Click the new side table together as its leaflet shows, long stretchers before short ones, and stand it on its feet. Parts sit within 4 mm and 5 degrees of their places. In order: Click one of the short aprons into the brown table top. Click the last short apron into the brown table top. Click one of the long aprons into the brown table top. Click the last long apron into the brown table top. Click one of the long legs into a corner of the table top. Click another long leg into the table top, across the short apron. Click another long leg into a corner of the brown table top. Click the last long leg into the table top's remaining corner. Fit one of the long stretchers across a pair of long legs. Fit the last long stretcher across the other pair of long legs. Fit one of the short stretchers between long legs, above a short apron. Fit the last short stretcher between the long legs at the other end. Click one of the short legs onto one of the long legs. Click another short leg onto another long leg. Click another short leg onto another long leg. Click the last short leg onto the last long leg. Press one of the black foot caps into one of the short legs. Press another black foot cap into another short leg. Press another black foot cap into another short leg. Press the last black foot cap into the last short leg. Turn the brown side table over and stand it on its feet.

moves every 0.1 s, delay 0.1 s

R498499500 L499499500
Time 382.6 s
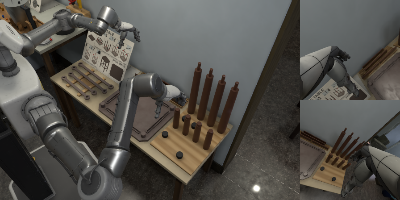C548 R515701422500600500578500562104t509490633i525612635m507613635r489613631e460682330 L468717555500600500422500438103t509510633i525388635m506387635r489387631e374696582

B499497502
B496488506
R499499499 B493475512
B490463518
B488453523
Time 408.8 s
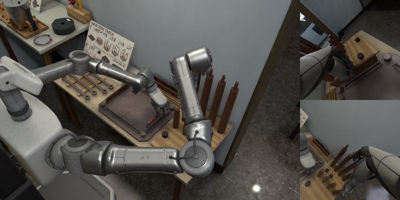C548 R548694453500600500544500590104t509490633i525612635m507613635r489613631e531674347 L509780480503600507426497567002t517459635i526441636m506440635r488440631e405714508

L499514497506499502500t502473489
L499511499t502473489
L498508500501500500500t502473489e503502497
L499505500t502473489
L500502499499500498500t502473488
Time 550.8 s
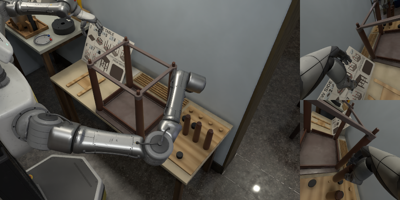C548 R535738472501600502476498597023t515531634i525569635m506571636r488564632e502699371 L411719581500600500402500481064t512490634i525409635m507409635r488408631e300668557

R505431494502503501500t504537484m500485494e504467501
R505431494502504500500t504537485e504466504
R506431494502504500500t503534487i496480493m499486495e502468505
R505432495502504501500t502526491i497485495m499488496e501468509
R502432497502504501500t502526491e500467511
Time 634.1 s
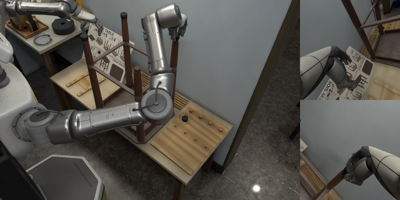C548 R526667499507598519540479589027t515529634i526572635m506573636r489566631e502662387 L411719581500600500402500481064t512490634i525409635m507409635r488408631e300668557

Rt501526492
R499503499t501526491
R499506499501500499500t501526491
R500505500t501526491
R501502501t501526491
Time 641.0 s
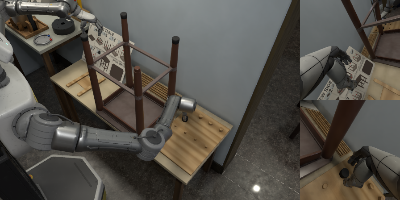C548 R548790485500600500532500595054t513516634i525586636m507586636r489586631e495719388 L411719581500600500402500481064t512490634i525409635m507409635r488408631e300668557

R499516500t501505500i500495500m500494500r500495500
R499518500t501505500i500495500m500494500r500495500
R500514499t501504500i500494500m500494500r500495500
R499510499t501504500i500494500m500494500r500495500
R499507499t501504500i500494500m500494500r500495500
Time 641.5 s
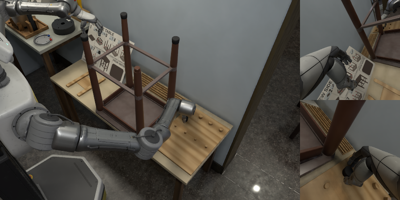C548 R548797485500600500532500595040t514522634i525578636m507578636r489579631e493722391 L411719581500600500402500481064t512490634i525409635m507409635r488408631e300668557

Rt501504500i500494500m500494500r500495500
Rt501504500i500494500m500494500r500495500
R499499499t500499500i500494500m500499500r500495500
Rt500502500i500498500m500498499r500494500
Rt502517496i499492497m500495497r500494500
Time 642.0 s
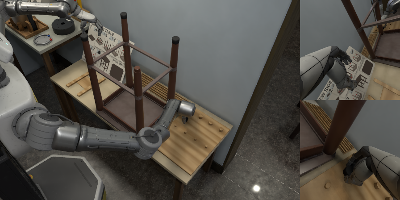C548 R548799485500600500532500595031t514523634i525570636m507572636r489570631e492723392 L411719581500600500402500481064t512490634i525409635m507409635r488408631e300668557

Rt503530491i498487495m500491497
R499497499t503530491i498486495
R499487499t503528491i498484495m499490497r500499500e504492498
R500474499t502527492m499489496
R501455498t502528490i498482494m500488495
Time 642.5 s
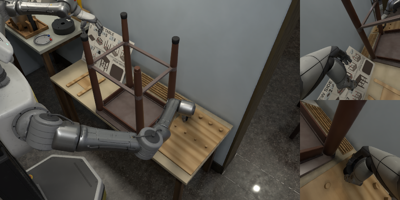C548 R548796485500600500532500595027t515528634i525571636m506572636r489565631e493722391 L411719581500600500402500481064t512490634i525409635m507409635r488408631e300668557

R501440497500499500500t502527492i498483495m500489496
R503430496499497501500t503530490i497482494m500488496
R504428495498496501500t503534487i497480492m499487495e514460495
R505427496498496501500t504537485i497478491m500486494
R505428495498496501500t504537485
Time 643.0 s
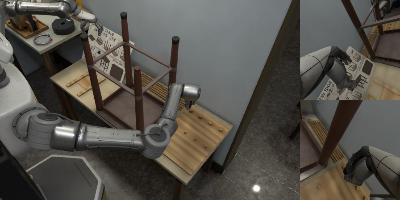C548 R550764483501600498528501596027t515528634i525570635m506571636r489565631e500707384 L411719581500600500402500481064t512490634i525409635m507409635r488408631e300668557

R505427495498496501500t504537485
R504427495498496501500t504537485
R504427496498496501500t503537485
R505427495498496501500t503537485e503458515
R505427495497496501500t503537485
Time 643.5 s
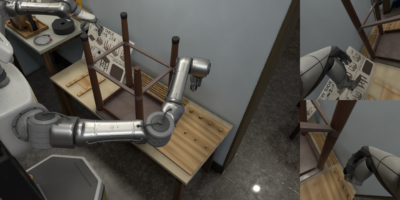C548 R552726481500600495521505598027t515528634i525570635m507572636r489565631e504687383 L411719581500600500402500481064t512490634i525409635m507409635r488408631e300668557

R505426495497496501500t503537485m499485494
R504427495498496501500t503537485
R503428495498496501500t503536485
R499429494498496500500t503536485
R492429492498495500500t503536485e487456523
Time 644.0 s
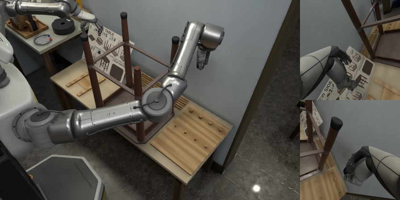C548 R555688479499600491514509599026t515528634i525570635m506572636r489565631e502666393 L411719581500600500402500481064t512490634i525409635m507409635r488408631e300668557

R479434487497495500500t503536485e489460509
R466442483497495500500t503536486
R453458479497494501500t503536486
R442473476497494501500t503536485
R436490475497495501500t503536485e504501459
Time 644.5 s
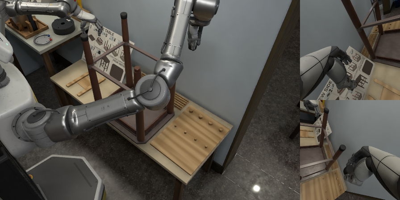C548 R538659471500599487504513599026t515528634i525570635m506572636r489565631e499649391 L411719581500600500402500481064t512490634i525409635m507409635r488408631e300668557

R433500476498496502500t503536485e503503460
R432506477498496502500t503536486e501503463
R433508477498496502500t503536486
R434509478498496503500t503536485
R439509479498497503500t503536485
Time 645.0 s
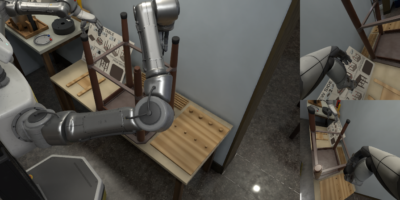C548 R503660460502599483497517599026t515528634i525570635m506572636r489565631e499649369 L411719581500600500402500481064t512490634i525409635m507409635r488408631e300668557

R451510483498498502500t502536485
R465511488498498502500t502536486
R481512494t502536486
R493511497t502536485
Rt502533488i497479493m500486495
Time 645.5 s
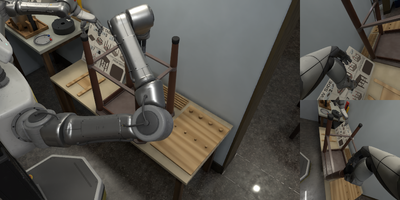C548 R484666454501598481493519598026t515528634i525570635m506572636r489565631e498650361 L411719581500600500402500481064t512490634i525409635m507409635r488408631e300668557

Rt500525492i498483495m500489496
Rt500525492
R499500499t500525492
Rt500526492
Rt500526492
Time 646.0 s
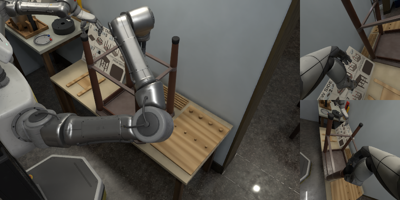C548 R484667454500598481493519598027t515528634i526570636m506572636r489565631e499651361 L411719581500600500402500481064t512490634i525409635m507409635r488408631e300668557

Rt500526492
R499500499t500526492
Rt500526492
Rt500526492
Rt500526492
Rt500526492
R500501498t500526492
R499505498501500501500t500526492
R499505497t500526492
R500503496t500526492
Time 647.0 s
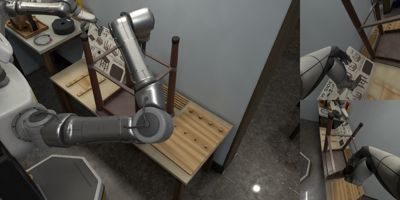C548 R484668454499598481493519598027t515527634i526570636m506571636r489565631e499651360 L411719581500600500402500481064t512490634i525409635m507409635r488408631e300668557

R500501495t500526492
R499501496501500500500t500526492i497484494
R499501496503500500500t500526492
R500502495507500500500t500526492
R500503495510500501500t500526492
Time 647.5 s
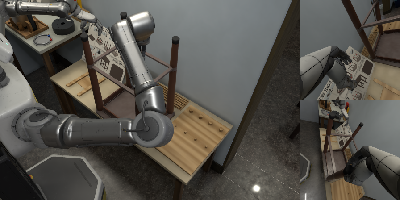C548 R484669453499599483493517598027t515527634i525570635m506571636r489565631e498652357 L411719581500600500402500481064t512490634i525409635m507409635r488408631e300668557

R500504495512500501500t501530490i498482494m500488496
R500506496510500501500t501534488i497479493m500487495
R500509497507500501500t502537485i497477491m500486494
R500510498t502537485
R500509499t500530489i497481493m500488495
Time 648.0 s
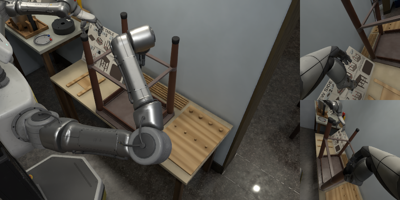C548 R484673452498600500492500600027t515528634i525570636m507571636r489565631e496657346 L411719581500600500402500481064t512490634i525409635m507409635r488408631e300668557

R500509499t500527491i497483494m500489496
R500510499t501531489i497481493m500488496
R500511499t501536487i497479492m500487496
Rt504538485m499487496
Rt504538485
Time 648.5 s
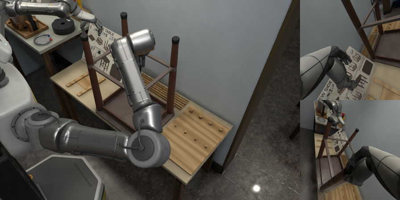C548 R484674452498600502493498600027t515528633i525570635m507571635r489565631e496658345 L411719581500600500402500481064t512490634i525409635m507409635r488408631e300668557

Rt504538485
Rt504537485
R500507498t504537485i497478492
R500502498500500500500t504537485
R500499498t504537485e499497499
R499497498t504537485
R499496498t504537486m500486495
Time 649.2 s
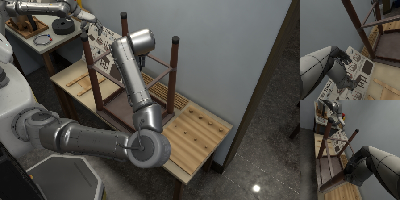C548 R484673452498600502492498600027t515528633i525570635m506572636r489565631e496657345 L411719581500600500402500481064t512490634i525409635m507409635r488408631e300668557

Rt504537486
Rt504537485
R499497499t504537485
Rt504537485
R499498499t502520495i499488497m500493498
R499499499t500501500i500499500m500499500
Rt500499500i500501500m500501500r500501500
R499498499
R500491499t500500499i499501499m500501499r500502500
R500480499r500502500
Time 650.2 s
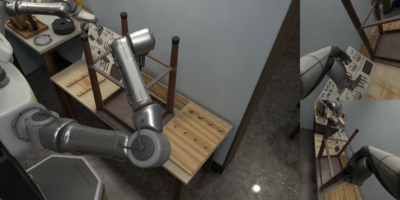C548 R484673452498600502492498600031t515526634i525573636m506574636r489566631e496656345 L411719581500600500402500481064t512490634i525409635m507409635r488408631e300668557

R510475497500501500500t499497500i500505500m500504500r500505500
R529478495500504500500t499494500i500508500m500507500r500511500
R548488493499506499500t499492501i500510500m500509500r500515500
R558500492499507499500t499491501i500509500m500510500r500516500
R556507493499507499500t498491500i500509500m500510500r500513500
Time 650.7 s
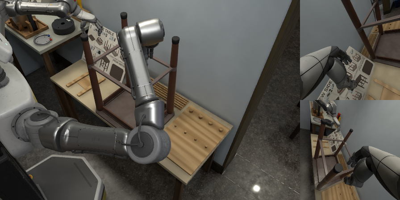C548 R495663450498600502497498600045t514520634i525581635m506581636r489578632e496654347 L411719581500600500402500481064t512490634i525409635m507409635r488408631e300668557

R545508494499506499500t499493500i500508500m500508500r500509500
R530505495499505498500i500505500
R518503496
R509501497t500499500
R503500499
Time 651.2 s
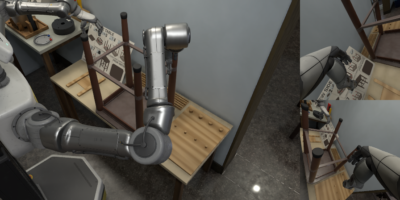C548 R516666447499600500507500600065t512511634i525592636m506592636r489592632e497657347 L411719581500600500402500481064t512490634i525409635m507409635r488408631e300668557

hold
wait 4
R499499499
hold
hold
B500496504
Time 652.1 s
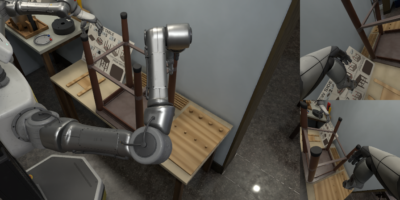C548 R517666447500600500507500600066t512510634i525592636m506592636r489592632e497657347 L411719581500600500402500481064t512490634i525409635m507409635r488408631e300668557

B500484514
B500468529
R502500495 B500455541
B501448547
B501448547
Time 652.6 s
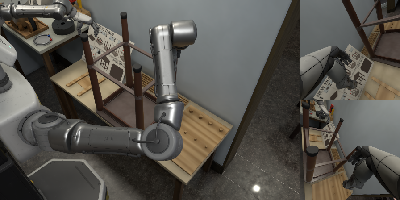C548 R521666451500600500499500600066t512510634i525592636m506592636r489592632e508657349 L405719576500600500404500473064t512490634i525409635m507409635r488408631e297668543

B501455542
B500467531
B500483515
hold
hold
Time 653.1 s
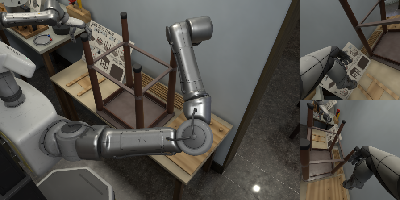C548 R529667456500600500486500599066t512510634i525592636m506592636r489592632e528657355 L398718566500600500408500461064t512490634i525409635m507409635r488408631e293668520

hold
hold
hold
hold
hold
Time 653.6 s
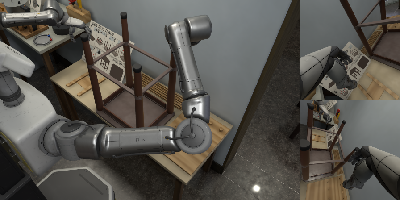C548 R528666457500600500486500599066t512510634i525592636m506592636r489592632e528657355 L398719566500600500408500461064t512490634i525409635m507409635r488408631e293668520

hold
R506509496501502503500 L499504495496502500500
R514520493501503508500 L500509490491504499500
R524536490502506514500 L501517483485506499500
R531549491502508518500 L503523479481508499500
